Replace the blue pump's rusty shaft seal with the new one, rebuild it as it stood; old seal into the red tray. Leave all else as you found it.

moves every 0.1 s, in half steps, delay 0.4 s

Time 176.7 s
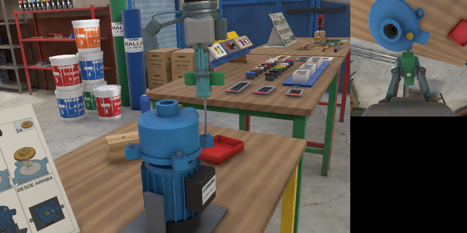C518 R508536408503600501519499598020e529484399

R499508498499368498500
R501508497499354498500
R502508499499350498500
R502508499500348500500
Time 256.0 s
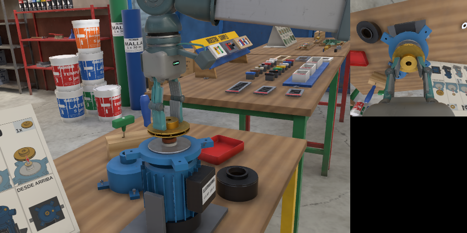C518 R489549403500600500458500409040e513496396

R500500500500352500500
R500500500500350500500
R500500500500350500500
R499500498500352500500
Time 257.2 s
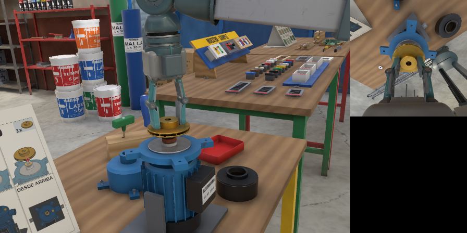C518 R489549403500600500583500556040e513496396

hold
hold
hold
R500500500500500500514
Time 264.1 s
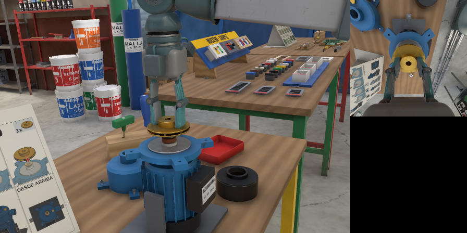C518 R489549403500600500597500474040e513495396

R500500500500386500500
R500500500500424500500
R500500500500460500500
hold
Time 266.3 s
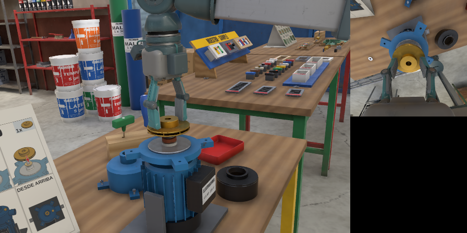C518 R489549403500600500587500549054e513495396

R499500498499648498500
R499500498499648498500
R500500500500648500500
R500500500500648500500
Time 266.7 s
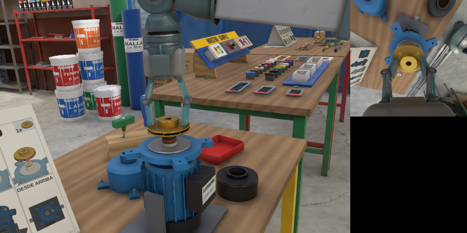C518 R489549403500600500594500466054e513495396

R500500500500650500500
R500500500500650500500
R500500500500648500500
R500500500500648500500
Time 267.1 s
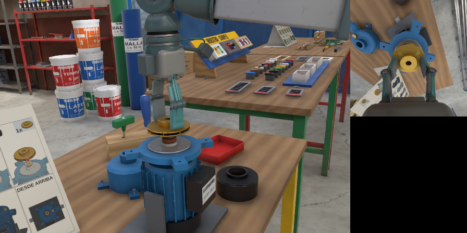C518 R489549403500600500534500406054e513495396

R500500500500648500500
R500500500500648500500
R500500500500648500500
R500500500500648500500
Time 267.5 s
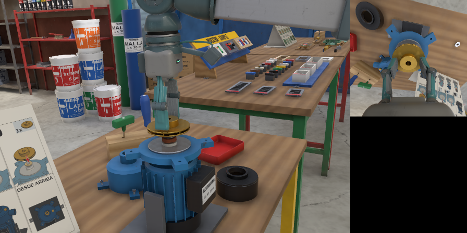C518 R489549403500600500450500413054e513495396

R500500500500648500500
R500500500500648500500
R500500500500650500500
R500500500500650500500
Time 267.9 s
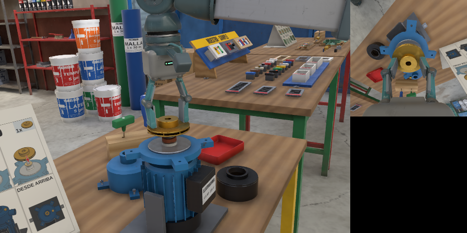C518 R489549403500600500402500482054e513495396

R500500500500648500500
R500500500500640500500
R500500500501626502500
R500500500501596502460
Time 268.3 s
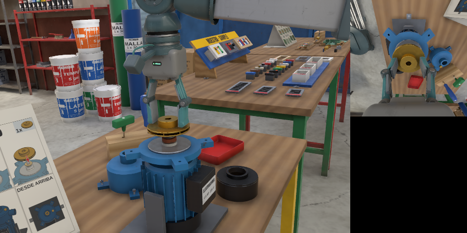C518 R489549403500600500423500564054e513495396

R500500500500556500460
R500500500500524500460
R500500500500508500460
R500500500500502500460
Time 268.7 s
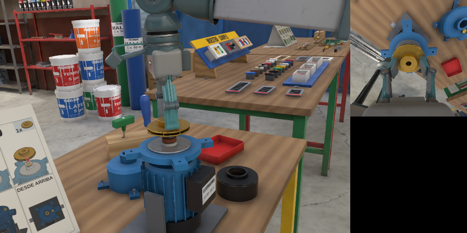C518 R489549403500600500492500600054e513495396

hold
R500500500500482500500
R500500500500450500500
R500500500500412500500
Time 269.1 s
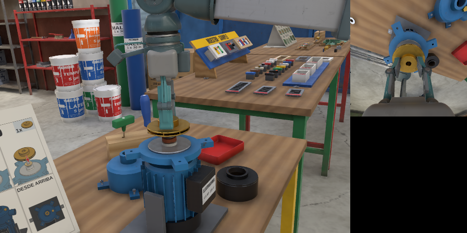C518 R489549403500600500510500600039e513495396

R500500500500382500500
R500500500500364500500
R500500500500356500500
R500500500500352500500
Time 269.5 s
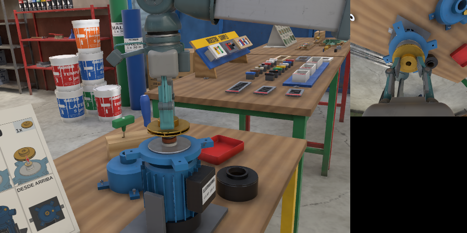C518 R489549403500600500493500600039e513495396

R500500500500352500500
R500500500500352500500
R500500500500352500500
R500500500500352500500
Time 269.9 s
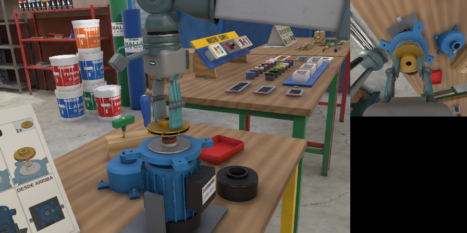C518 R489549403500600500425500566039e513495396

R500500500500350500500
R500500500500350500500
R500500500500352500500
R500500500500352500500
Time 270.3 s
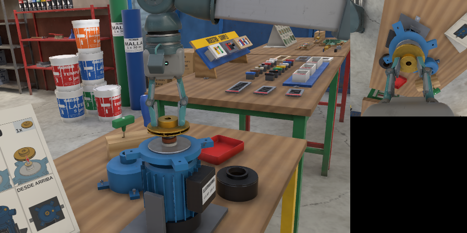C518 R489549403500600500401500485039e513495396

R500500500500352500500
R500500500500352500500
R500500500500352500500
R500500500500352500500
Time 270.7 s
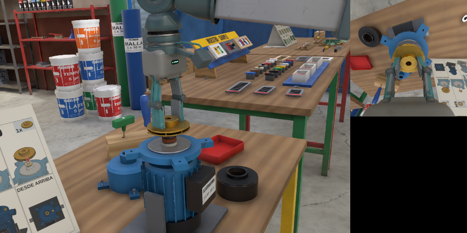C518 R490549403500600500448500414039e513495396

R499500498500350500500
R499500498500350500500
R499500498500352500500
R499500498500352500500
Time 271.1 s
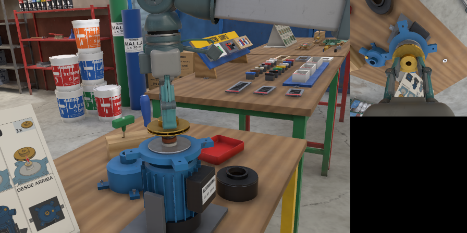C518 R490548403500600500532500405039e513495396

R500500500500352500500
R500500500500352500500
R500500500500352500500
R499500498500358500500
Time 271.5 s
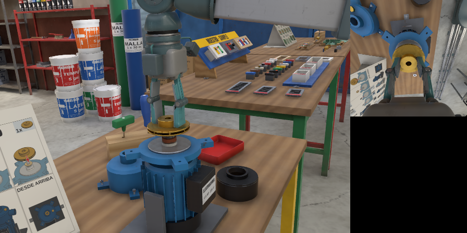C518 R489548403500600500593500464039e513495396

R499500498500372500500
R499500498500404500500
R500500500500444500500
hold
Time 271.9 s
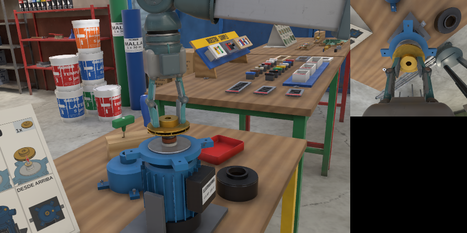C518 R489548403500600500588500548039e513495396

hold
hold
hold
R500500500500500500514
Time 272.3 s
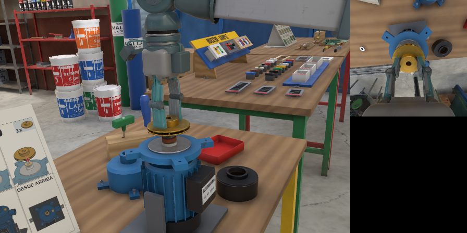C518 R489548403500600500553500585039e513495396

hold
hold
hold
hold
hold
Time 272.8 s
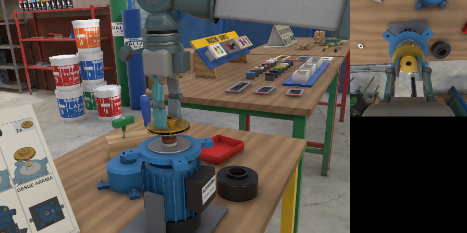C518 R489548403500600500551500586040e513495396

R500500500500504500500
R500500500500534500500
R500500500500568500500
R500500500500604500500
R500500500500628500500
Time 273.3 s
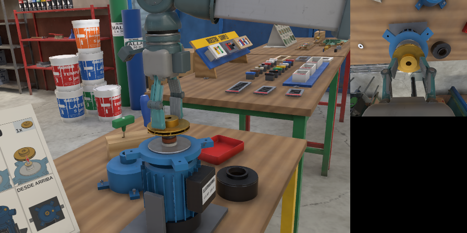C518 R489548403500600500552500585053e513495396

R500500500500642500500
R500500500500646500500
R500500500500648500500
R500500500500648500500
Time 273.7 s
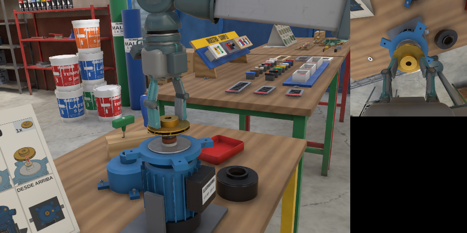C518 R489548403500600500587500549053e513495396

R500500500500648500500
R500500500500648500500
R500500500500648500500
R500500500500648500500
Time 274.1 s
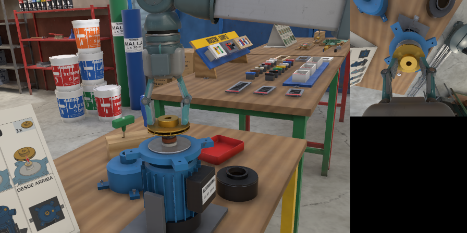C518 R489548403500600500594500465053e513495396

R500500500500648500500
R500500500500648500500
R500500500500650500500
R500500500500650500500
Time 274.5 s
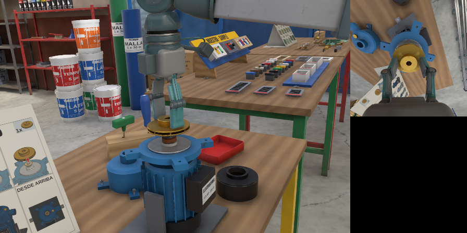C518 R489548403500600500534500406053e513495396

R500500500500648500500
R500500500500648500500
R500500500500648500500
R500500500500648500500
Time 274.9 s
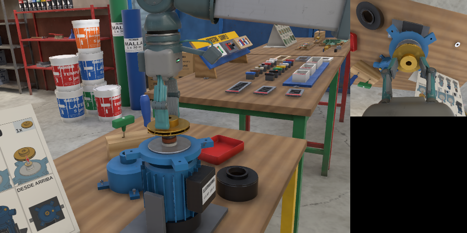C518 R489548403500600500450500414053e513495396

R500500500500648500500
R500500500500648500500
R500500500500648500500
R500500500500648500500
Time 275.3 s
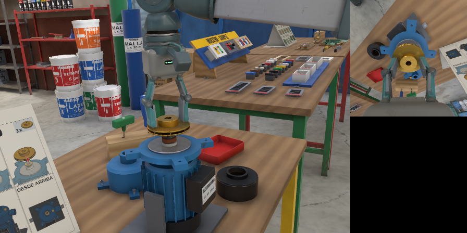C518 R489548403500600500402500483053e513495396

R500500500500650500500
R500500500500646500500
R500500500500634500500
R500500500500614500460
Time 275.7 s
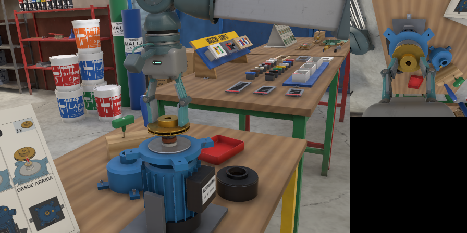C518 R489548403500600500423500564053e513495396

R500500500500576500460
R500500500500540500460
R500500500500514500460
R500500500503504501460
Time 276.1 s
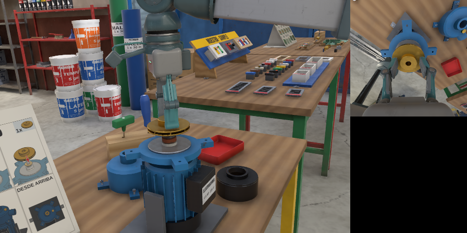C518 R489548403500600500492500600053e513495396

hold
R500500500500494500500
R500500500500468500500
R500500500500436500500
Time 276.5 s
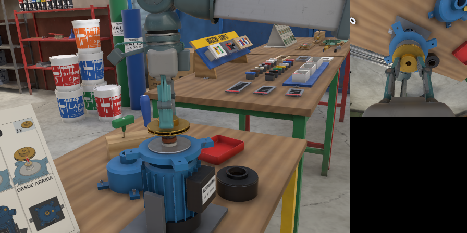C518 R489548403500600500510500600040e513495396

R500500500500402500500
R500500500500380500500
R500500500500368500500
R500500500500364500500
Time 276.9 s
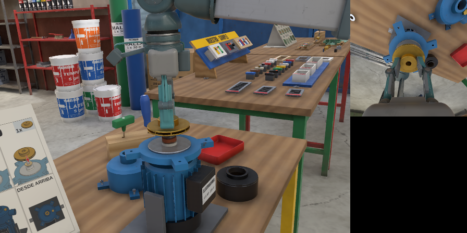C518 R489548403500600500494500600040e513495396

R500500500500362500500
R500500500500362500500
R500500500500360500500
R500500500500360500500
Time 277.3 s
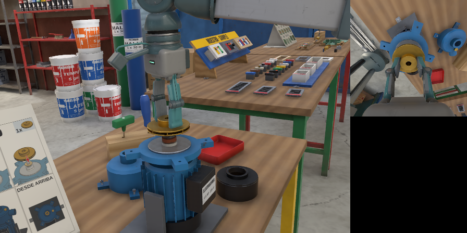C518 R489548403500600500429500570040e513495396

R500500500500362500500
R500500500500362500500
R500500500500362500500
R500500500500362500500
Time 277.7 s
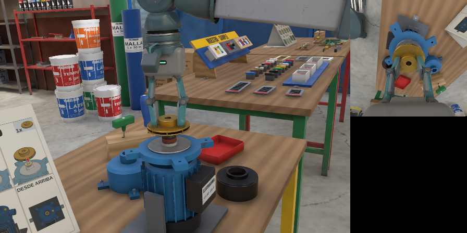C518 R489548403500600500400500496039e513495396

R500500500500362500500
R500500500500364500500
R500500500500374500500
R500500500500392500500
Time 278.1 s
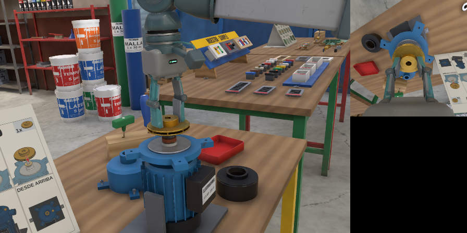C518 R489548403500600500434500425039e513495396

R500500500500428500500
hold
hold
hold
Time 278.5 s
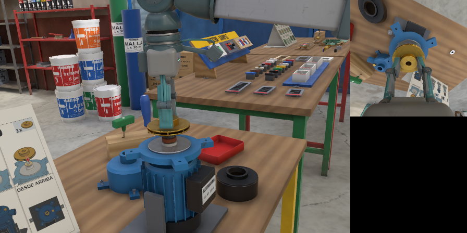C518 R490548403500600500502500400039e513495396

hold
hold
R498476501
R501456509
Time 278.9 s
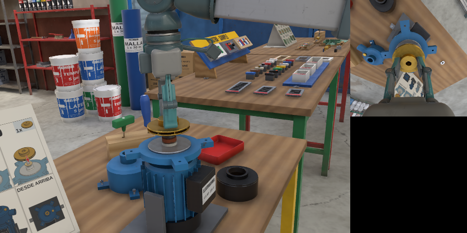C518 R490548403500600500518500402039e513495396

R509456543
R523474582
R528506611
R532532621
R530556617
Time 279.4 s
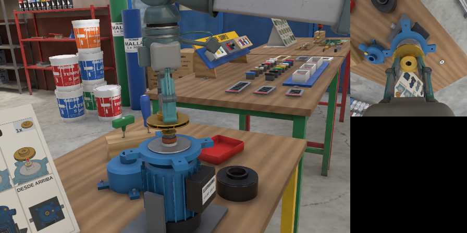C518 R490543405500600500518500402039e513491397

R528572611
R525588601
R524598592
R522606585
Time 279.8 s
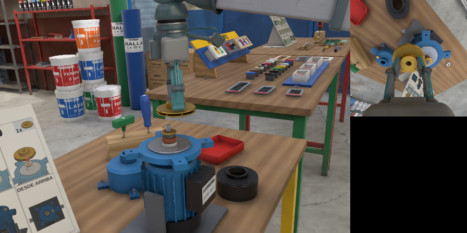C518 R495547425500600500518500402039e517494415

R521610578
R518614570
R517618564
R514620552
